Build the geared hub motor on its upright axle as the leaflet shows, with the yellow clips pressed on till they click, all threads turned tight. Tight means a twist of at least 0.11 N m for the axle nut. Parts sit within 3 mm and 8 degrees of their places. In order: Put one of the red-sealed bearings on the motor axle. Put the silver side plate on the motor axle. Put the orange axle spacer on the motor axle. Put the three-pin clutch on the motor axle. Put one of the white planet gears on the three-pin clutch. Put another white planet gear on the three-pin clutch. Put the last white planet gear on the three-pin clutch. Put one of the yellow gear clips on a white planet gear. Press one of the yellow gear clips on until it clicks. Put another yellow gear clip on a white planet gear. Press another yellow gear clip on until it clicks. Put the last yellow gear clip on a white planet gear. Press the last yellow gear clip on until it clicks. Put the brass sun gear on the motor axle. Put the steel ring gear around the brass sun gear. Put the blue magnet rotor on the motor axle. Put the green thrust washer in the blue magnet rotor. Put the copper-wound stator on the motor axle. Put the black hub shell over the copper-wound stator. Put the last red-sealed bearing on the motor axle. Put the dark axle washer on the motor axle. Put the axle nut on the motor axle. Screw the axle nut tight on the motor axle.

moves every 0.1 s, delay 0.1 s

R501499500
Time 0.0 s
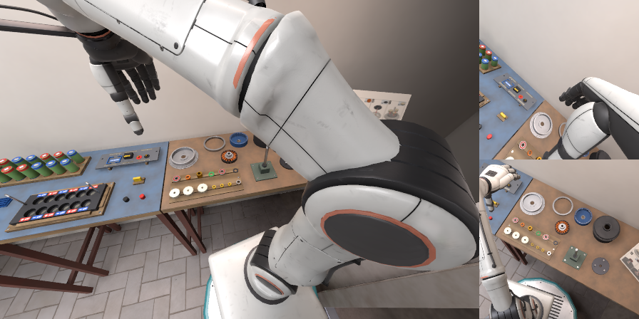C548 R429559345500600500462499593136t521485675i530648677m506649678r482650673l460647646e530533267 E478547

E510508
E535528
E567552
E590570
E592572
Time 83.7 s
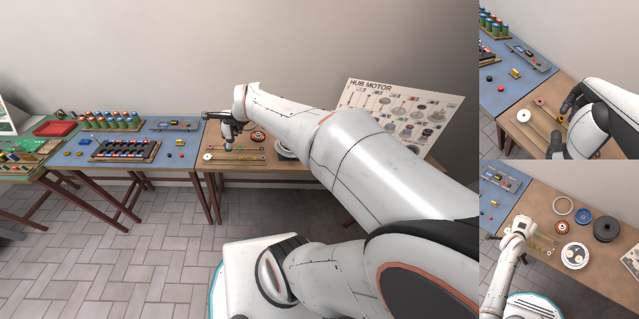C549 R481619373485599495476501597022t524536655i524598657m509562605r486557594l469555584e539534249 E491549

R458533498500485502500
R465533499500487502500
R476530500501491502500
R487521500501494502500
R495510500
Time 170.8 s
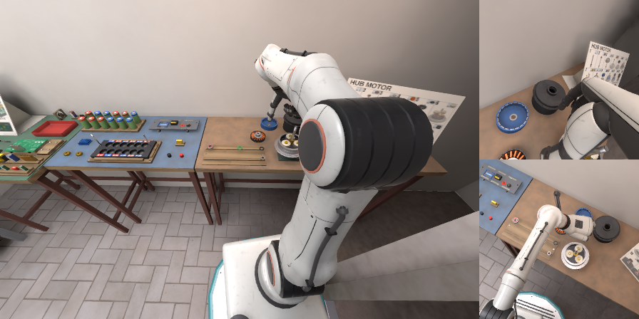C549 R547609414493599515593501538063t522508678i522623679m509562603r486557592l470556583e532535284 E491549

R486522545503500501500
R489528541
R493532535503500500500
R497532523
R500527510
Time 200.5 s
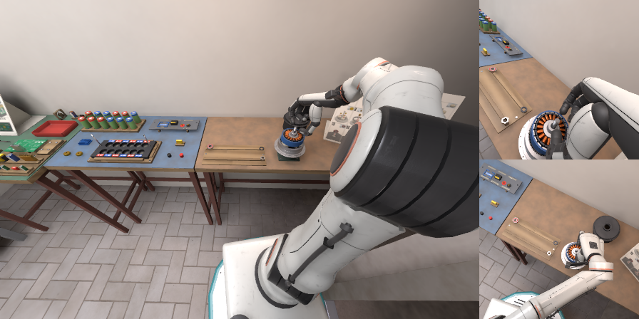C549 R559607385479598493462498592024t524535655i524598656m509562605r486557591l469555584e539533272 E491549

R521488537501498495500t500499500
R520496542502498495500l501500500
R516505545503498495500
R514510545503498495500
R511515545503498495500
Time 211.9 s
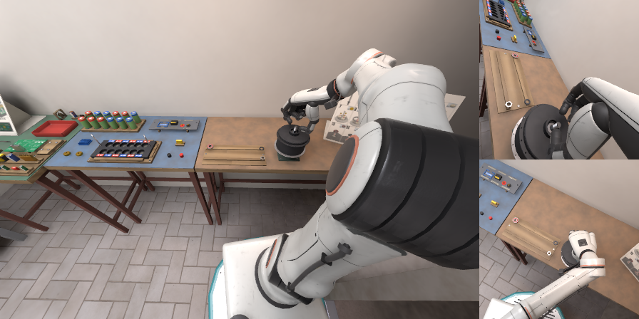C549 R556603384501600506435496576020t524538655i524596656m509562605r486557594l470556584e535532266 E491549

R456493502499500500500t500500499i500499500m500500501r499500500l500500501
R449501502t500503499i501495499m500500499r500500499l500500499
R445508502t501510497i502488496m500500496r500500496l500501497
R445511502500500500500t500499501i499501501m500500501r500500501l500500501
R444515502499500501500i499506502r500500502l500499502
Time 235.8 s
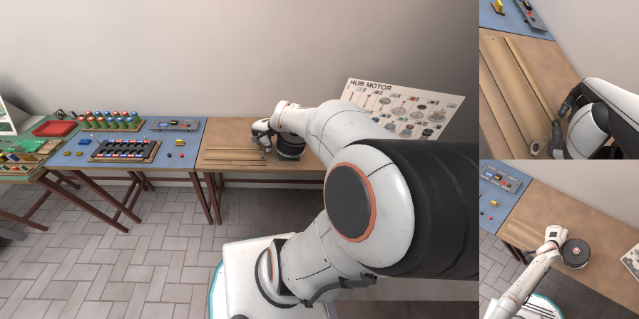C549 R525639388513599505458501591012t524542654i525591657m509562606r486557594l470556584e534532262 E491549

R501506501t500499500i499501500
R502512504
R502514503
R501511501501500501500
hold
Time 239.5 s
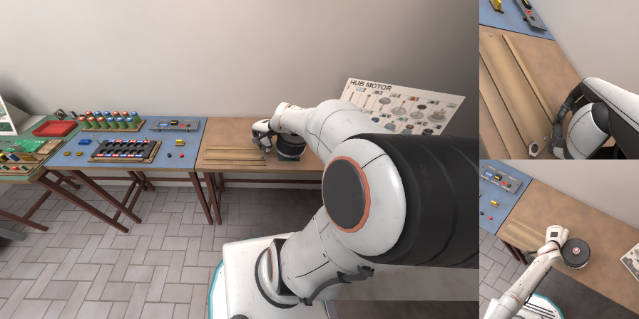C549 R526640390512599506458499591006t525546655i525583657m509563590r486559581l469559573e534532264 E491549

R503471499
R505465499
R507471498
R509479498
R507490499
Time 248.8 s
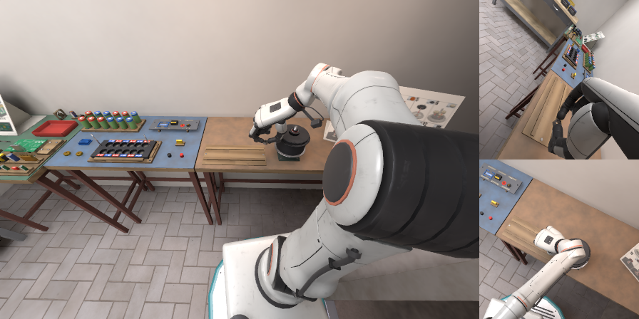C549 R527613373501599515400500508004t525548655i525582657m509564589r485560580l469559572e535532268 E491549

R520483506
R510493503
hold
hold
hold
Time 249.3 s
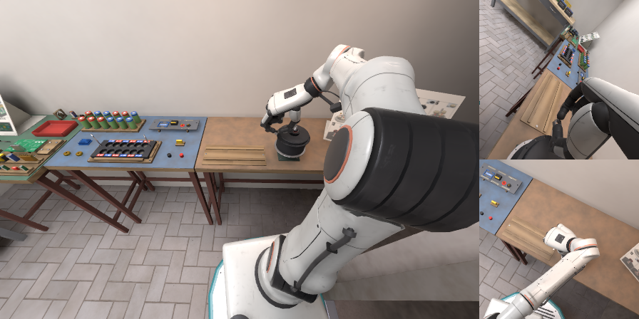C549 R536606376501599514400499509004t525548655i525582657m509564589r485560580l469559572e537533272 E491549

R511492503500501499500
R523485508
R536483513500502500500
R543485515500503500500
R538492513
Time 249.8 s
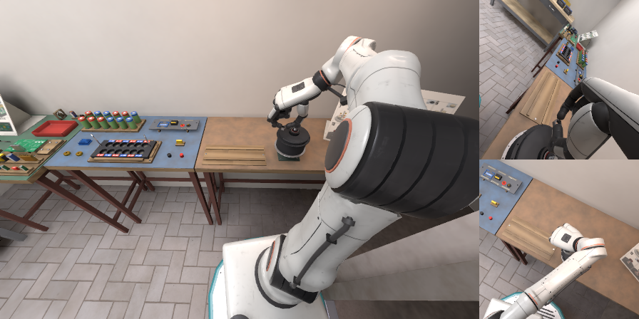C549 R545601380502599514401500511004t525548655i525582657m509564589r485560580l469559572e539534277 E491549

R527499509500501500500
R514502505
hold
hold
hold
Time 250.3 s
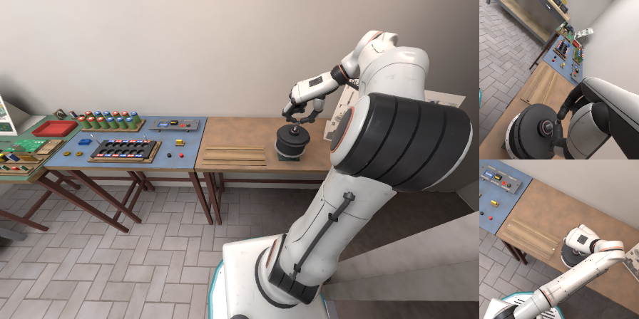C549 R557599384501599514401499513004t525548655i525582657m509564589r485560580l469559572e544535284 E491549

hold
R500505499
R500510499
R500511499
R500508499
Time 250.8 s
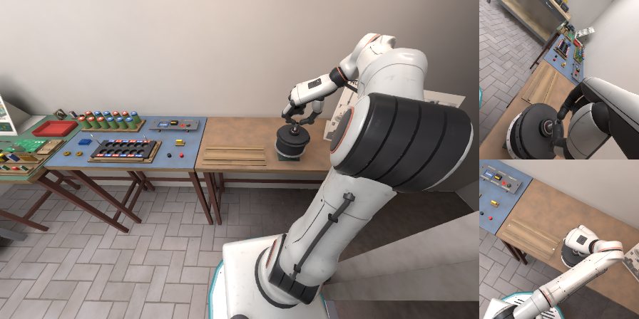C549 R557602384502599514401500513004t525548655i525582657m509564589r485560580l469559572e544535284 E491549

R500504499
hold
hold
R500499499500509500500
R500499499500517500500
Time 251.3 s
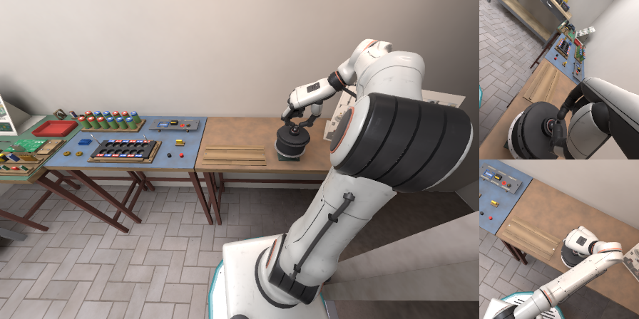C549 R557604384502599514401500513003t524548655i525582657m509564589r485560580l469559572e544535284 E491549

R500499499501519500500
R500499499501519499500
R500500499500520499500
R500500499501518500500
R500499499501511500500
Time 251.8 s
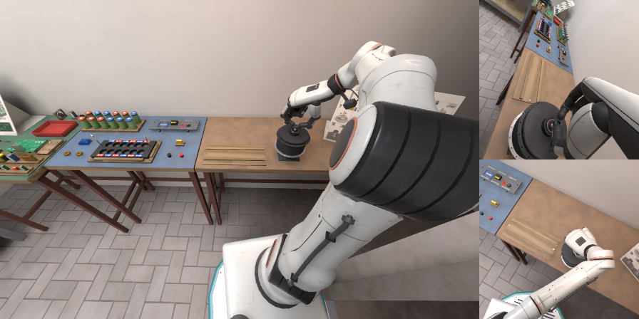C549 R557604384507599512411501545003t524548655i525582657m509564589r485560580l469559572e539533274 E491549

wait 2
Rt501507496i502493496
Rt500502499i500498499
Rt500499500i500501500
R500500499500501500500t500498500
Rt500497500i500502500
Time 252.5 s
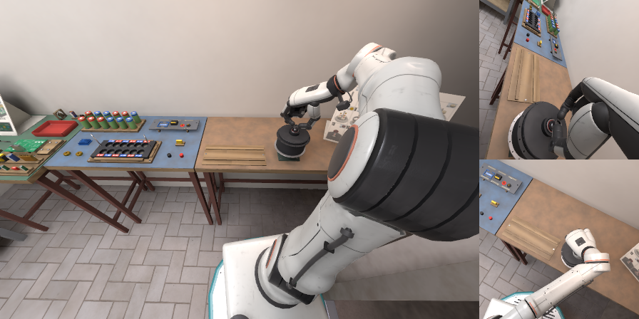C549 R557604384508599512416500554004t524548655i525582657m509564589r485560580l469559572e537533271 E491549

Rt500497500i500503500
Rt500495500i499507500m500499502r500499502l500499502
Rt500497500m500499508r501496504
Ri499504499m500499508r500498508l501497507
Ri500501499m500500509r500499506l501499504
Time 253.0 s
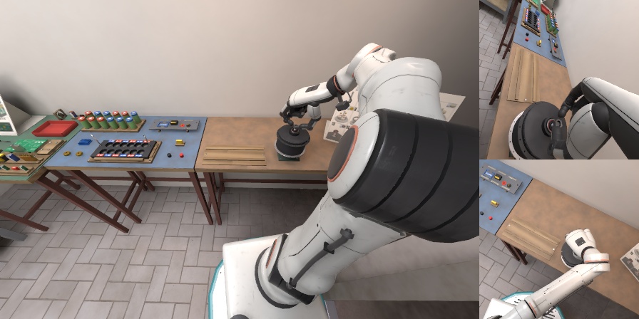C549 R557604384508599512416500554012t524543655i525589657m509562593r486558582l468559574e537533271 E491549

Rt500501500m499500508r500500504l501498507
R500502500497500502500r500500503l501499506
R501505501494500504500r500500503l501498504
R502507501492500505500m500500502r500500503l501500502
R501507500492499505500r500500503
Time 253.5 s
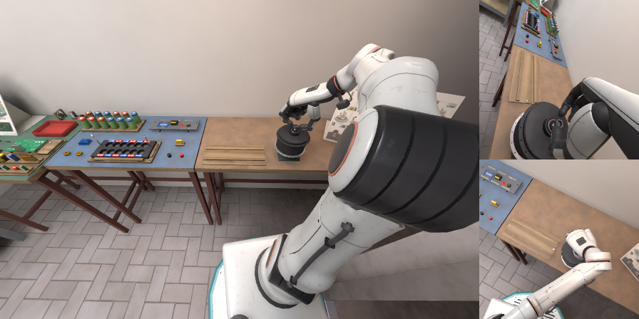C549 R557605384505600507416500554012t524543655i525591656m508562604r486557590l470555583e539533274 E491549

R501504500496497503500r500500503l500500501
R505501499499495501500
R515500502500494501500
R520499508500494500500
R498500515499494500500i500498500
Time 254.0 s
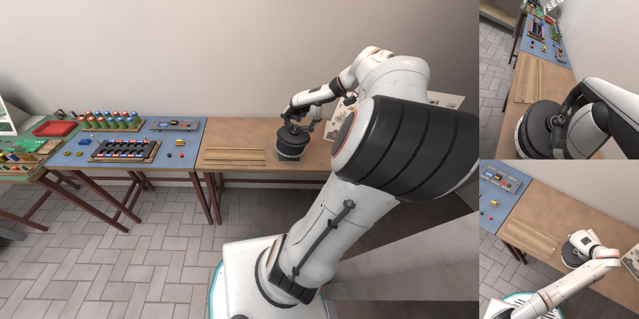C549 R560607384500600501413499549012t524543655i525592657m509562605r486557594l470555585e544535282 E491549

R472500517500493500500
R475500501500493500500
R493499481500494500500
R492499475501494500500t502501499
R483498480501494500500
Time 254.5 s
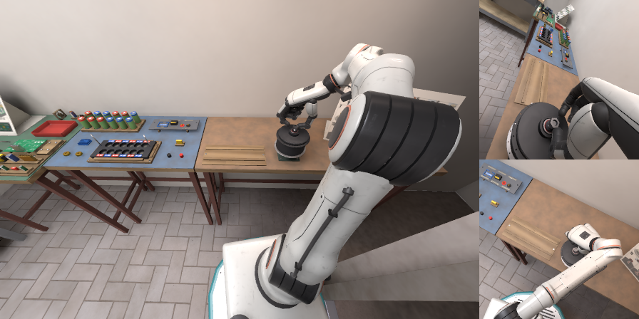C549 R556608386500600499407500537013t522542655i525590657m509562605r486557594l470555585e544536285 E491549

R503498483500494500500t503503499
R529499486499494500500t502504499
R524500501499494501500t500501500
R503500518499493501500
R503500524499493500500
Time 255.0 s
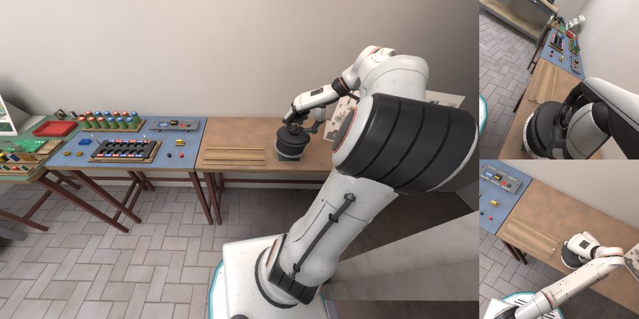C549 R560607380500600501404499527011t525544654i525590657m509562605r486557594l470555585e545536285 E491549

R512500521499494499500
R493500515500494499500i500499499
R468500508500494500500i500498499
R477499493
R500499480
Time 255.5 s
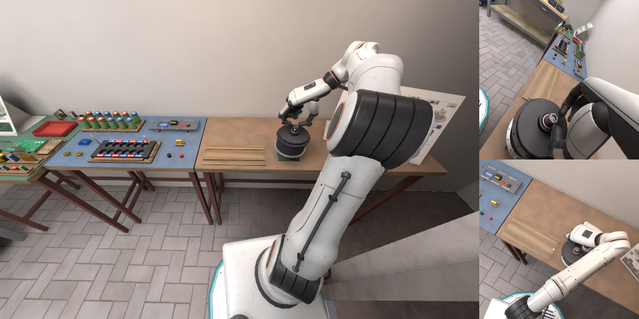C549 R555607389500600499401500514011t525544655i525590657m509562605r486557594l470555585e548540295 E491549

R499499474
R489499476t503501500
R506499483
R530499491500500500500t502505499
R522500506t500501499
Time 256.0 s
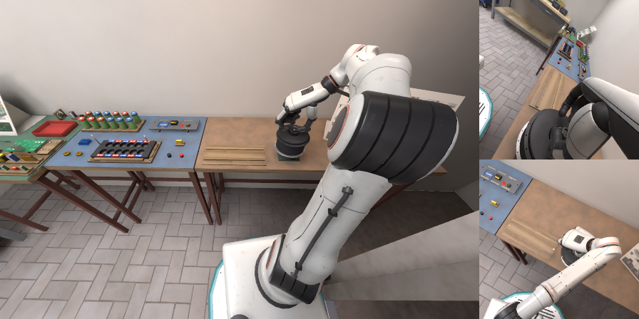C549 R555607379500600500401500513012t525542655i525590657m509562605r486557594l470555585e545536287 E491549

R500500518
R500500523
R511500520
R494500514
R470499506
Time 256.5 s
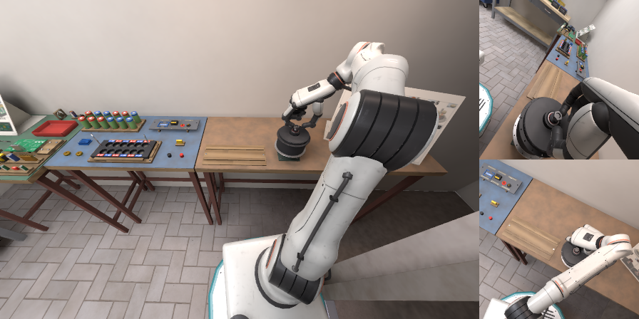C549 R561607387500600499401500513012t525543654i524592657m509562605r486557594l470555585e550540296 E491549

R477498492
R499498479
R499499474t501501500
R488499477t502502500
R506499483
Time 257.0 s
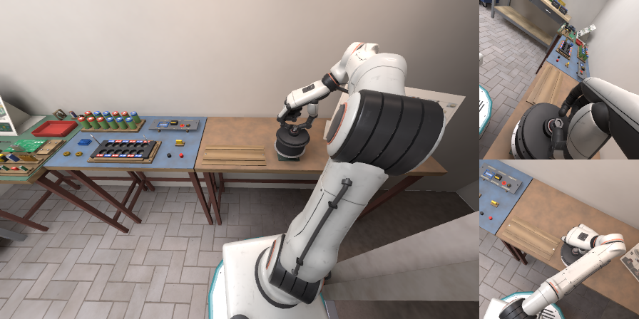C549 R554607383500600500401500513014t523541655i525590657m509562605r486557594l470555585e545537290 E491549

R530499491t502505499
R522500505t500502500
R499500518t499500500
R500500522t499499500
R511500520
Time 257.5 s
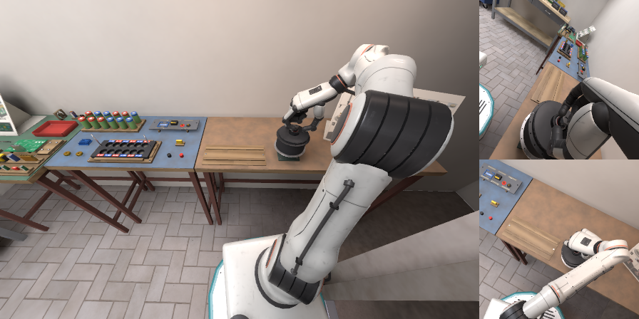C549 R559607383499600500401499513011t525544655i525590657m509562605r486557594l470555585e547538291 E491549

R494500514
R469499506
R477498492
R500498479
R499499474
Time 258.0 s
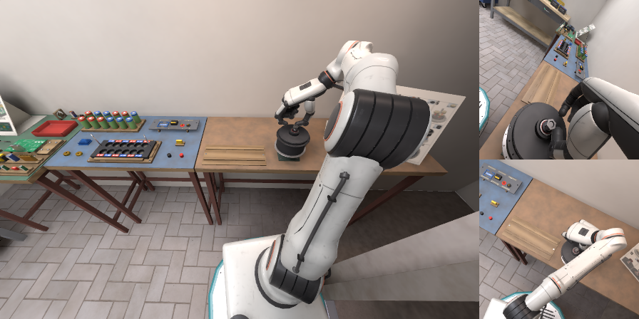C549 R554607388501600499401501513013t523542655i525591657m509562605r486557594l470555585e547539294 E491549

R488499477t503502500
R506499483
R530499491t502505499
R522500505t500501500
R499500518t499500500
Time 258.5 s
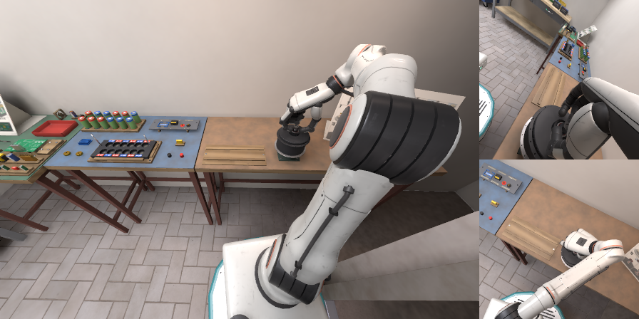C549 R559607379500600501401500513011t525544655i525591657m509562605r486557594l470555585e546537288 E491549

R501500522
R511500521
R493500514
R469500506
R477498491
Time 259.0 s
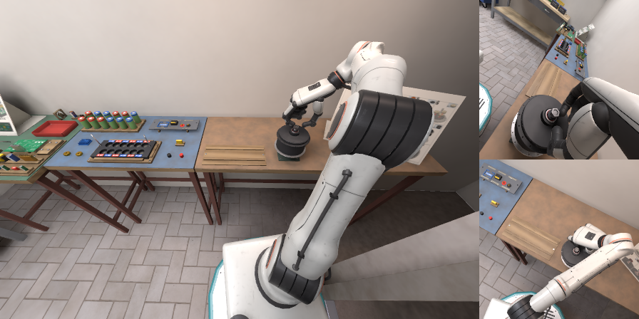C549 R559608389500600499401500513011t524544655i525591657m509562605r486557594l470555585e549540296 E491549

R500498479
R499499475
R488499477t503501499
R506499483t503503499
R530499491t502505498
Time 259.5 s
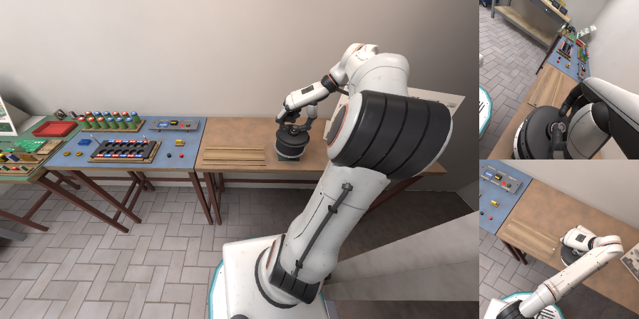C549 R553607381500600500401500513015t524539656i525591657m509562605r486557594l470555585e544536288 E491549

R522500505t500502500
R500500517t499500500
R500500522
R510500520
R493500514
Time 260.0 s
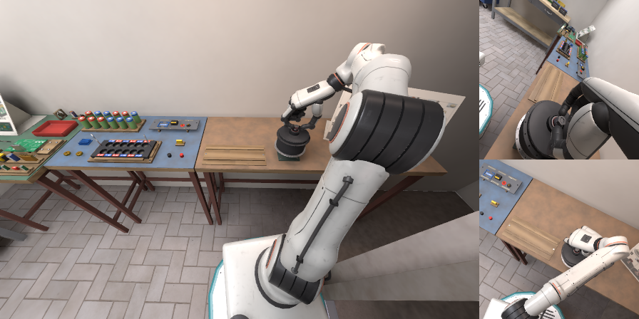C549 R560607385500600500401500513012t525544654i525591657m509562605r486557594l470555585e549539293 E491549

R469500506
R478498492
R500498479
R499499474
R488499477t502501500
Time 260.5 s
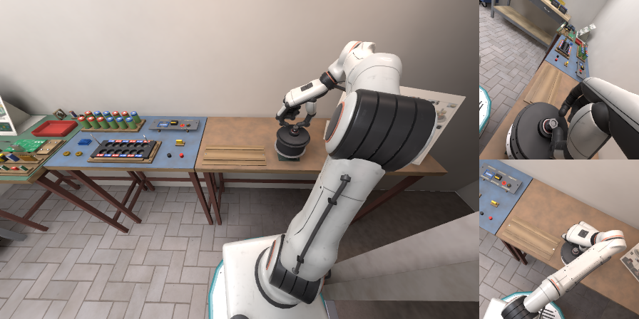C549 R555607385501600500401501513013t523542655i525591657m509562605r486557594l470555585e547538292 E491549

R506499483t503503500
R529499491
R521500505
R497500517t499500500
R489500514
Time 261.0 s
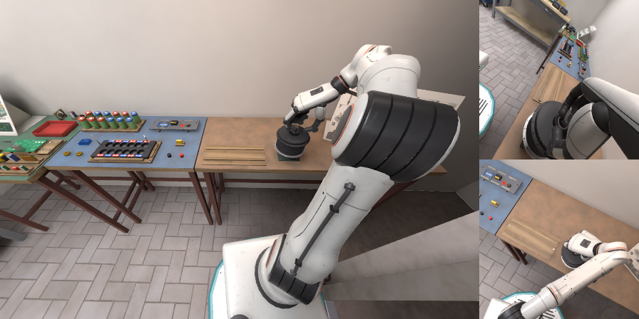C549 R560607380499600500401499514011t525544655i525590657m509562605r486557594l470555585e547537289 E491549

R495500505
hold
hold
hold
hold
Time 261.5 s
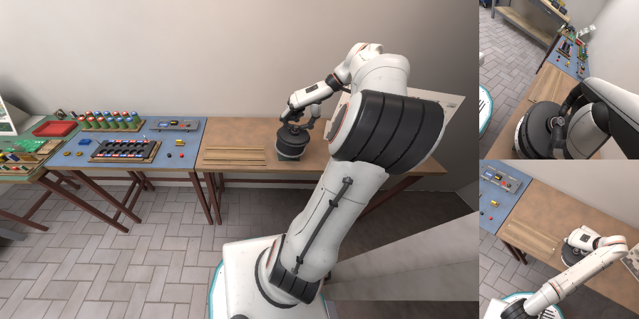C549 R558608384500600500401500513011t524544655i525590657m509562605r486557594l470555585e547538292 E491549

R511499507
R517499515
R494500514
R468500507
R476499492
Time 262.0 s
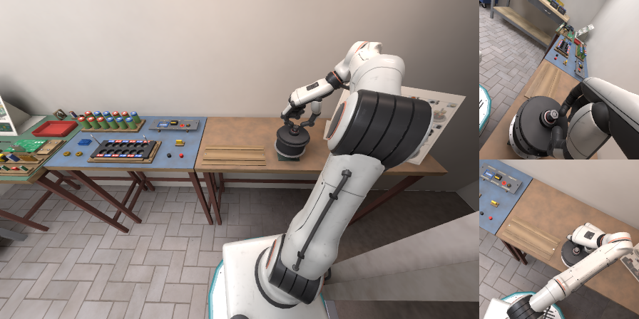C549 R557608389500600499401500513011t524543655i525591657m509562605r486557594l470555585e549540296 E491549

R500499480
R499499475
R488499477t503501499
R505499483t503503499
R529499491t502505498
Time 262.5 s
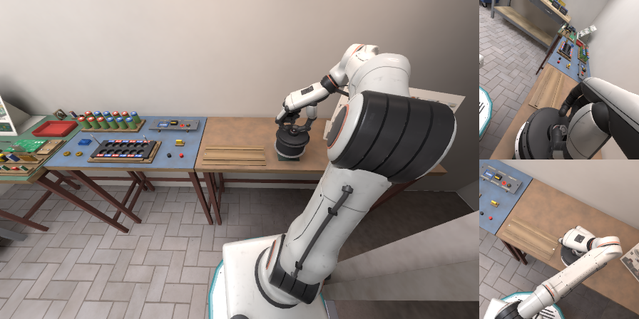C549 R553607380500600500401500513014t524541655i525591657m509562605r486557594l470555585e545536288 E491549

R522499506t500501500
R500500518
R500500523
R510500521
R493500514
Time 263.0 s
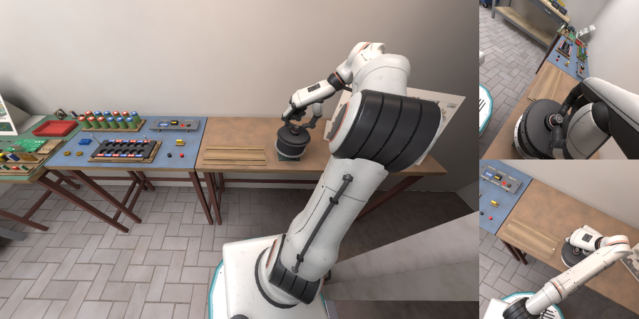C549 R561607386500600500401500513012t525544655i525592657m509562605r486557594l470555585e549539293 E491549

R469500507
R477499493
R500499480
R499499475
R488499477
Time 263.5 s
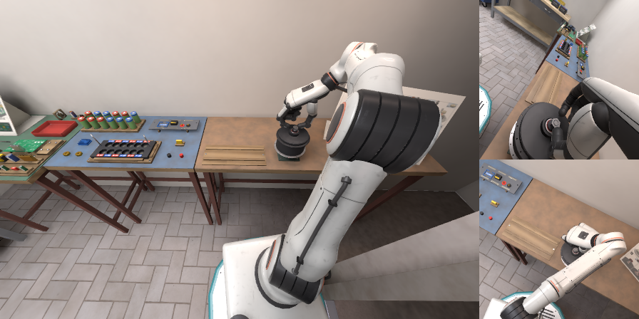C549 R555608384500600500401500513013t523542655i525591657m509562605r486557594l470555585e546538292 E491549

R505499483t502503499
R530499491
R522499506
R499500518
R500500523t499500500
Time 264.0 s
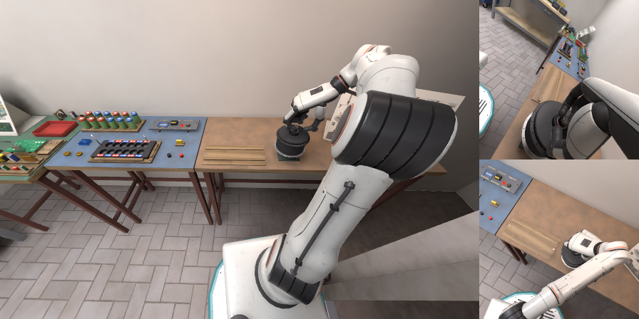C549 R560607381499600500401499514011t525544655i525590656m509562605r486557594l470555585e547537289 E491549

R511500521
R493500514
R469500507
R476498493
R500498480
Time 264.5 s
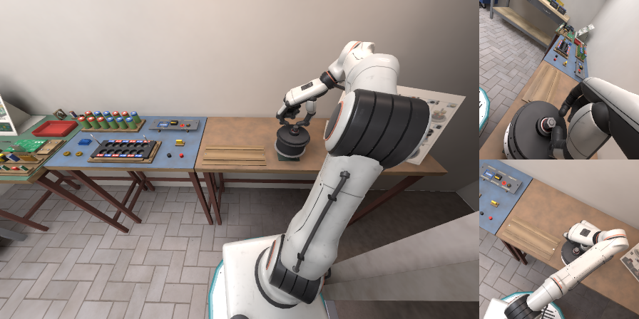C549 R554608389500600499401500513012t523543655i525591657m509562605r486557594l470555585e548540295 E491549

R499499475t502500500
R489499476t504501500
R506499483t504503499
R530499491t502505499
R522500506
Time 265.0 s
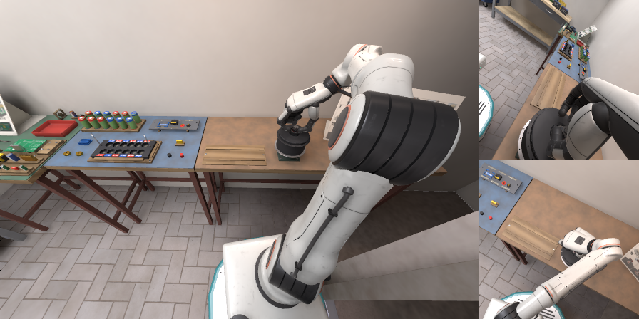C549 R557607379500600500401500513012t525543655i525591657m509562605r486557594l470555585e545536287 E491549

R499500518t499500500
R500500523
R511500521
R494500515
R469500506
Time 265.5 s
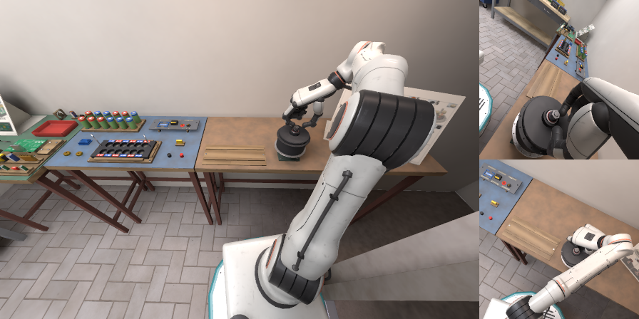C549 R561607388500600499401500513012t525543655i525591657m509562605r486557594l470555585e550540295 E491549

R477499492
R500498479
R499499475
R488499476t504501500
R506499483t503503499
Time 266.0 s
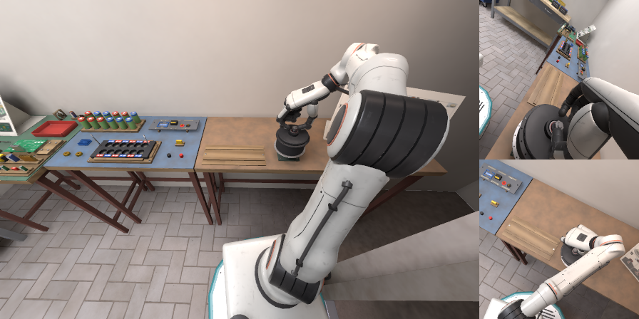C549 R554607382500600500401500513015t523540656i525591657m509562605r486557594l470555585e545537290 E491549

R530499491t502505499
R523500505
R500500518t499500500
R500500523
R511500521t499499500
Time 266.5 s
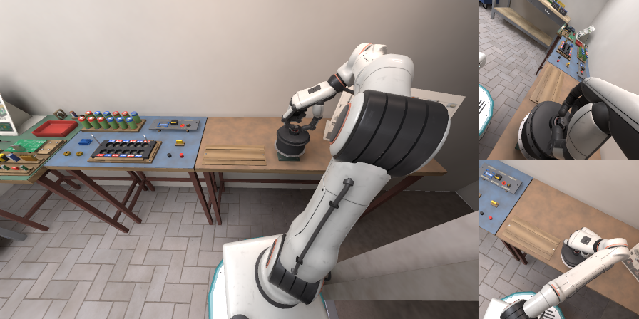C549 R559607384500600500401500513011t525544655i525591657m509562605r486557594l470555585e548538291 E491549

R493501514
R469500507
R478498492
R500498479
R499499475
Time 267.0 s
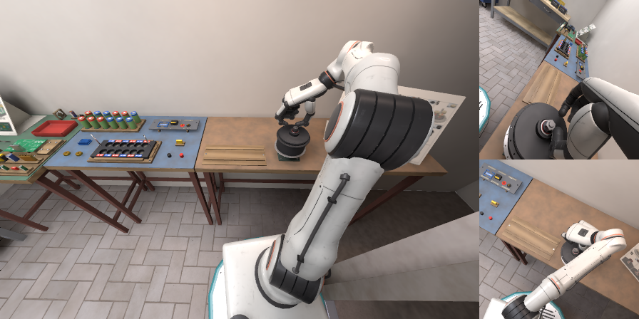C549 R554607387501600500401501513012t521543655i525591657m509562605r486557594l470555585e547539294 E491549

R488500477t504502500
R506499483t504503499
R530499491t502505498
R522500506t500501499
R499501518t499500500
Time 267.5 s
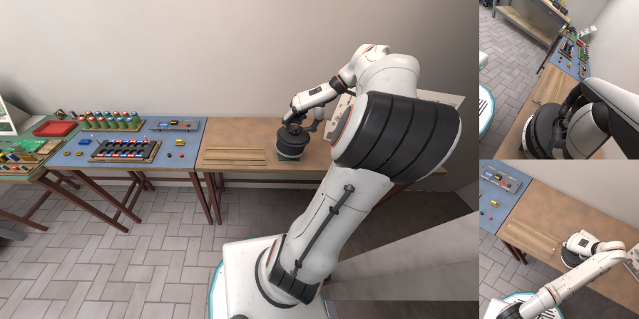C549 R561607379500600501401500514011t526544654i525590657m509562605r486557594l470555585e546537288 E491549

R501500522
R511500521
R493500514
R470500507
R477499492
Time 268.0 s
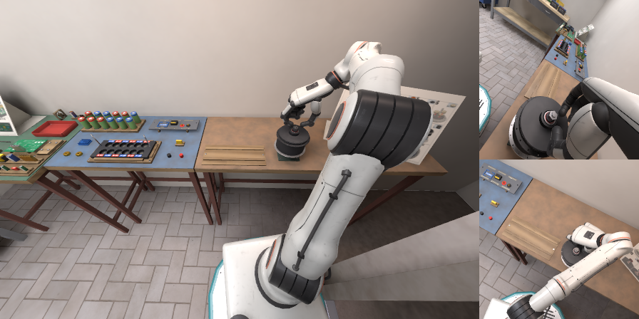C549 R557608389500600499401500513012t525543654i525591657m509562605r486557594l470555585e549540296 E491549

R499499479
R500499474
R487499476t505501500
R495499485t504503500
R511500494t502506499
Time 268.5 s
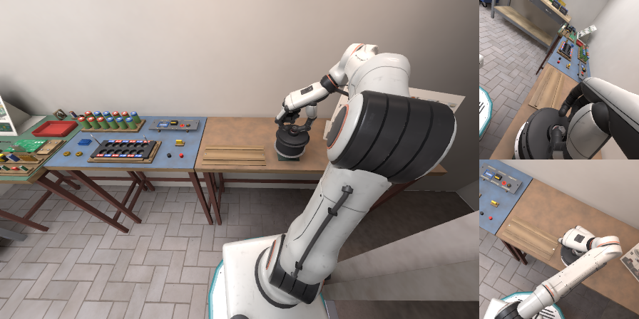C549 R552607380500600500401500513014t524540655i525590657m509562605r486557594l470555585e544536287 E491549

R516500506t500502500
R509500515t499500500
R503500512
hold
hold
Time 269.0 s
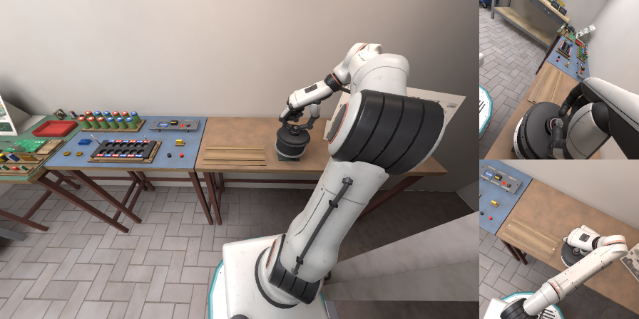C549 R557608384500600499401500513011t525544655i525590657m509562605r486557594l470555585e547538291 E491549

hold
R499499500501492500500
R498500500501484500500
R498501501500481500500
R499501500500483500500
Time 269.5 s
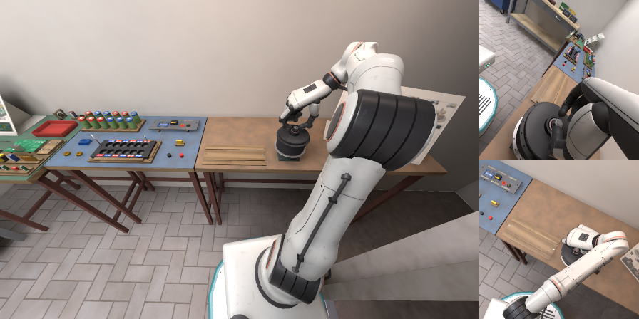C549 R557608384500600501400500498011t525544655i525590657m509562605r486557594l470555585e548539294 E491549

R499500500500489500500
hold
hold
hold
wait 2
R500500498
